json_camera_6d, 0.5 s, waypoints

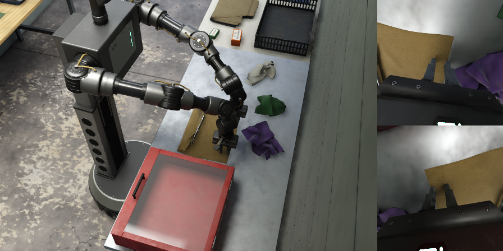R 170 124 1866, 2 63 77, -95 -22 20, 22. L 229 -17 1980, 2 64 77, 95 23 -21, 22. Base. Camera 1545, -3 -64 -77
{"right": {"position": [0.170, 0.124, 1.866], "rotation": [-0.301, 0.742, -0.600, -0.953, -0.223, 0.203], "gripper": 0.022}, "left": {"position": [0.229, -0.017, 1.980], "rotation": [0.313, -0.733, 0.604, 0.950, 0.228, -0.215], "gripper": 0.022}, "base": [0.000, 0.000, 0.000]}

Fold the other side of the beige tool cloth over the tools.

{"right": {"position": [0.173, 0.132, 1.875], "rotation": [-0.302, 0.739, -0.601, -0.953, -0.220, 0.209], "gripper": 0.022}, "left": {"position": [0.231, -0.008, 1.990], "rotation": [0.312, -0.735, 0.602, 0.950, 0.225, -0.218], "gripper": 0.022}, "base": [0.000, 0.000, 0.000]}
